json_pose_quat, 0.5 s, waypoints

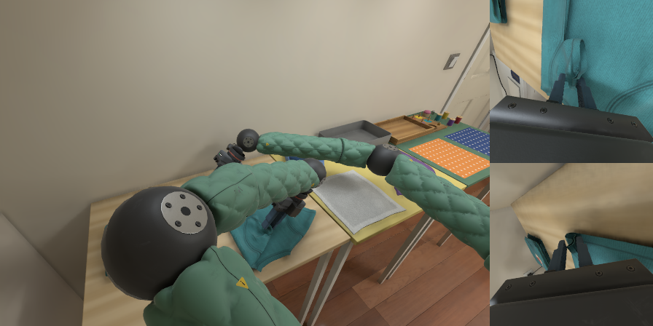R 973 2 870, 18 68 -71, -18 -68 -71, 20. L 684 -11 876, 16 57 -80, -21 -78 -59, 24. Base. Camera 384 352 1464, 61 -52 -60, -65 -76 1
{"right": {"position": [0.973, 0.002, 0.870], "rotation": [0.380, -0.916, 0.121, -0.048], "gripper": 0.020}, "left": {"position": [0.684, -0.011, 0.876], "rotation": [0.310, -0.942, 0.123, -0.042], "gripper": 0.024}, "base": [0.000, 0.000, 0.000]}

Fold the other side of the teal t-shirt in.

{"right": {"position": [0.971, -0.007, 0.869], "rotation": [0.274, -0.953, 0.125, -0.036]}, "left": {"position": [0.682, -0.019, 0.873], "rotation": [0.229, -0.965, 0.126, -0.029]}}
